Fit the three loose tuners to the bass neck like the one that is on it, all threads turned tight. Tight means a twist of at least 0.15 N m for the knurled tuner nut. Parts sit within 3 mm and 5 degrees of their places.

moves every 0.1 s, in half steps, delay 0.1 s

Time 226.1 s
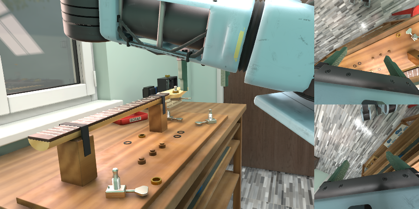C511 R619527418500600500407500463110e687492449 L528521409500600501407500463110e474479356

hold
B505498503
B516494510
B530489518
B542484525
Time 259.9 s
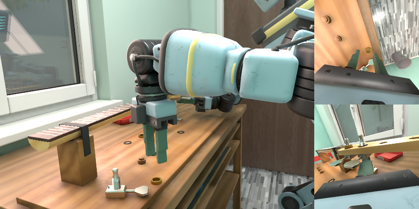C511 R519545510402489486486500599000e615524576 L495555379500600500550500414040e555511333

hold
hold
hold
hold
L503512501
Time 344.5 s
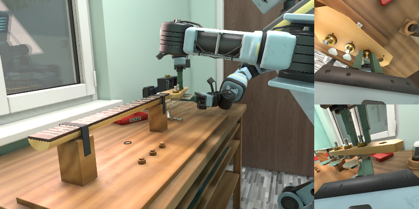C511 R522545522402489486486500599000e624521583 L524535522501600501519499598022e515488446

L504502498502608499500e497508499
L504502498502608499500
L504502498500608500500
L504502498500602500500e499504498
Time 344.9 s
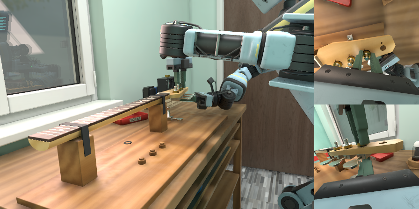C511 R522545522402489486486500599000e624521583 L524535522500600501585499553022e514489446

L504502498500564500500
hold
hold
hold
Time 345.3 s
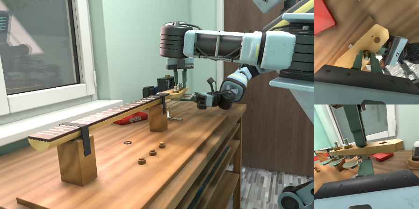C511 R522545522402489486486500599000e624521583 L524535522500600501600500507022e514490446

L502502499500478500510
L502502499499454498500
L502500499499428498500
L502498499500408500500e500490500
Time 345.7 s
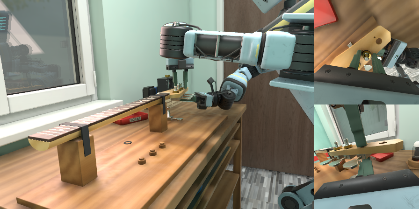C511 R522545522402489486486500599000e624521583 L524535522501600501597499523032e514490446

L502498499500398500500
L502498499500398500500
L502498499500398500500e502490499
L502498499498398501500
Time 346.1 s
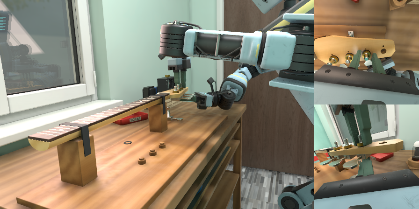C511 R522545522402489486486500599000e624521583 L524535522501600501557499582032e514489446

L502498499500398500500
L502500499500398500500e501492497
L500498500499398498500
L502498499499398498500e503488501
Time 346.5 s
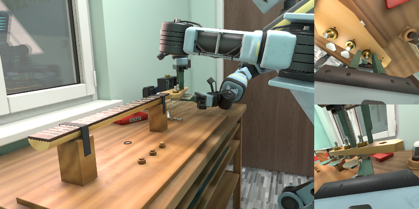C511 R522545522402489486486500599000e624521583 L524535522500600501483499599032e515487445

L502498499500398500500
L502498499500398500500e503486501
L502498499500398500500
L502498499500398500500
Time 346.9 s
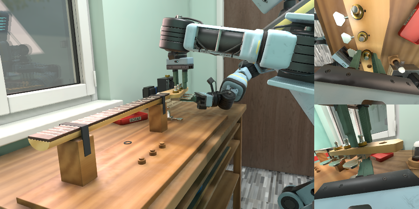C511 R522545522402489486486500599000e624521583 L524535522501600501419500559032e515485445

L501500497499398498500e504486503
L502498499499396498500
L502498499500398500500
L502498499500398500500e504486498
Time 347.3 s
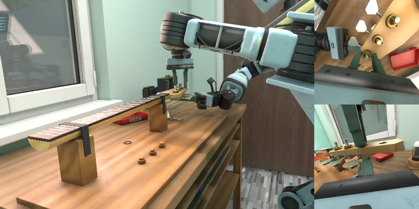C511 R522545522402489486486500599000e624521583 L524535522501600501401501485032e516482445

L502500499500400500500
L502498499500398500500
L502498499499398498500e504486500
L502498499499398498500
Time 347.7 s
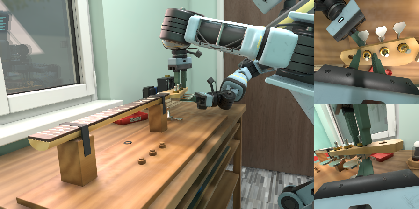C511 R522545522402489486486500599000e624521583 L524535522500600501440501420032e516479445

L502498499500398500500
L500500500500398500500e507482501
L500498500500398500500
L502498499500396500500
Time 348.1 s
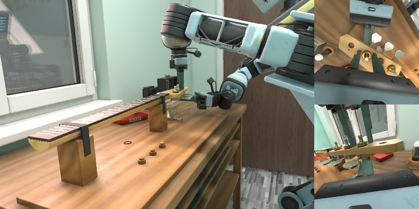C511 R522545522402489486486500599000e624521583 L524535522500600501513501401032e518476445

L502498499500398500500e508482503
L502500499500406500500
L502498499500440500500
hold
